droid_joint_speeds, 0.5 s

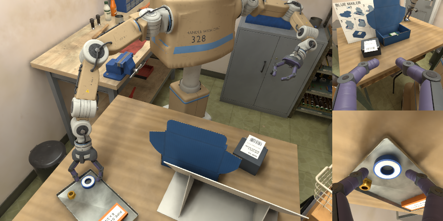R joints 77 75 -122 56 -31 13 24, 333 -717 31, 28 -15 -95, 48 87 0, 65, tips 0 -42 146, 0 40 146. L joints 53 76 -67 108 -28 38 145, 377 229 254, 20 -92 -35, -98 -21 0, 28, tips 0 22 146, 0 -23 146. Torso joints 654. Base. Camera 915 -735 887, -62 39 -68, 50 86 4

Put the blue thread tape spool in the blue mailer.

[-0.07, -0.04, 0.00, -0.04, 0.06, 0.02, 0.04, 0.49, 0.000, -0.003, 0.000, 0.000, 0.011, 0.000, 0.00, 0.00, 0.00, 0.00, 0.00, 0.00, 0.00, 0.78, 0.000, 0.000, 0.000, 0.000, 0.000, 0.000, 0.000, 0.000, 0.000, 0.000]
